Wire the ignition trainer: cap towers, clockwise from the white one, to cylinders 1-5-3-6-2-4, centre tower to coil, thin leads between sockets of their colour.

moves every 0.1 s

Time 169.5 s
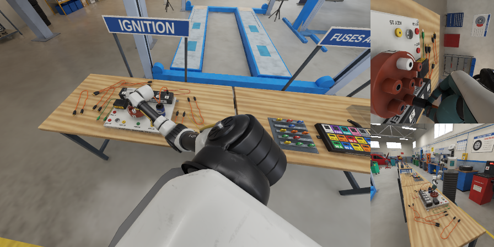C555 R417646406491566575401501487000t514537623i516558625m507545565r490541560l478541553e494616312 E448555

Rt501486501i499512500r500500503l501498506
R501497497i499511500r500500502
Rt500497500i500504500
Ri500499500m500500501r500500502l500500501
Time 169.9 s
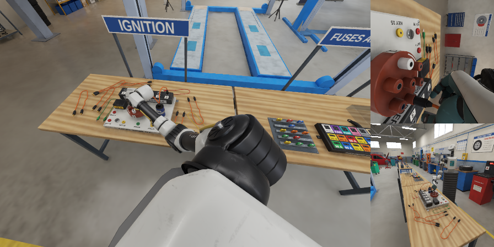C555 R417646405491566575401502487019t515524624i515570625m507544573r490541564l479539559e493616312 E448555

Rt500501500r500500502
hold
R500498499
R499498499
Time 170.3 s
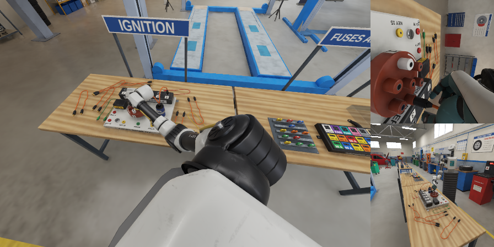C555 R417646405492566575401502487017t515525624i515569625m507544574r490541566l478539559e493616312 E448555

hold
hold
hold
R501489494
R501480490
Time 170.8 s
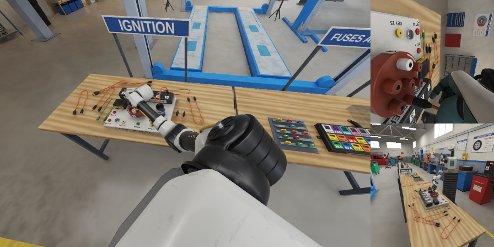C555 R417645405492566575401502487017t515525624i515569625m507544574r490541566l478539559e493616312 E448555

R502474487498501500500
R504474485494501500500
R513477483489502500500
R524485481485503500500
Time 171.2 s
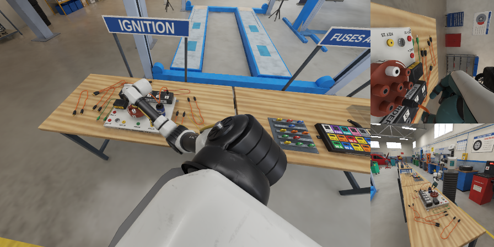C555 R420635399493572569401501489017t515525624i515569625m507544574r490541566l478539559e495617311 E448555

R531493482484504500500
R533498484484504500500
R528500487486503500500
R521500489489502500500
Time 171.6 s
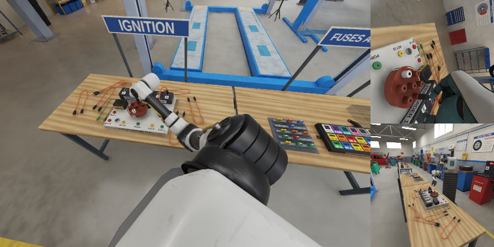C555 R432634392495585552400499494017t515525624i515569625m507544574r490541566l478539559e507619315 E448555

R511499493
R504498497498500500500
hold
hold
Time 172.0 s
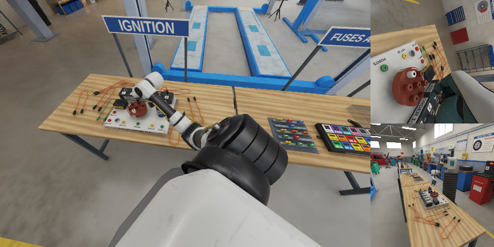C555 R435634390496588547400498494017t515525624i515569625m507544574r490541566l478539559e510619316 E448555

hold
B503500501
B507500503
R499499499 B513499505
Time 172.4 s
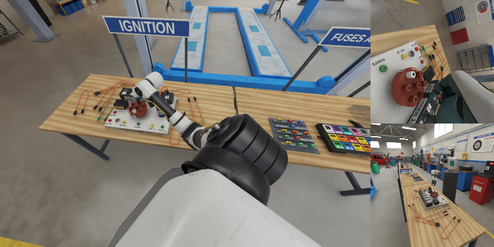C555 R435634391496588547400498494017t515525624i515569625m507544574r490541566l478539559e509619317 E448555

B518499507
B523499508
B528499510
B533499512
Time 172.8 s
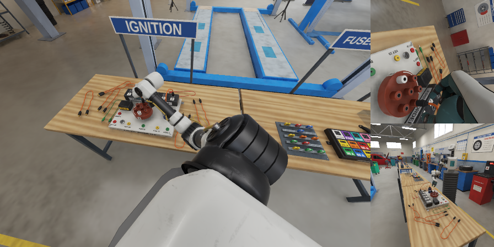C555 R435634390496588547400498494017t515525624i515569625m507544574r490541566l478539559e508619317 E448555

B537499514
B540499515
B543499516
B545498517
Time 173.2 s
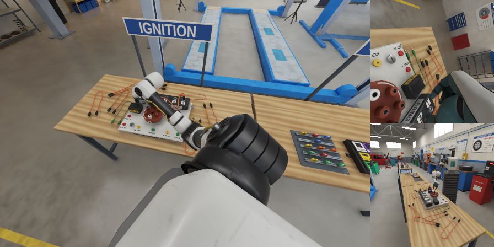C555 R435634390496588547400498494017t515525624i515569625m507544574r490541566l478539559e510619316 E448555

B547498518
B549499519
B550499519
B550498519
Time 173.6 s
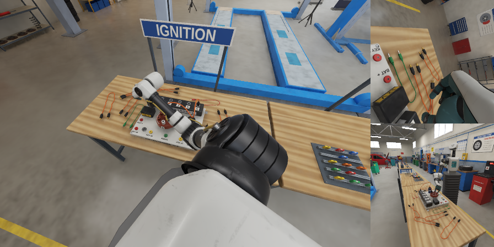C555 R435634390496588547400498494017t515525624i515569625m507544574r490541566l478539559e510619316 E448555

B550498519
B549499518
B548499517
B546499517
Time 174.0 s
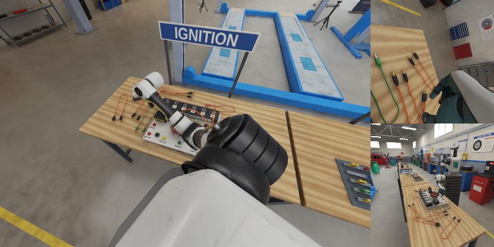C555 R435634390496588547400498494017t515525624i515569625m507544574r490541566l478539559e510619315 E448555

B543499517
B540499515
B536498513
B532499512
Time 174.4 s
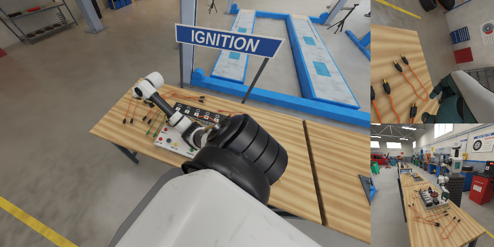C555 R436634390496588547400498494017t515525624i515569625m507544574r490541566l478539559e511619315 E448555

R501498498 B527499511
B523499509
B518499507
B513500505
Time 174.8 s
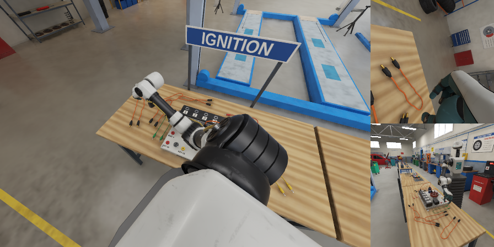C555 R436634390496588547400498494017t515525624i515569625m507544574r490541566l478539559e511619315 E448555

B508500503
hold
hold
hold
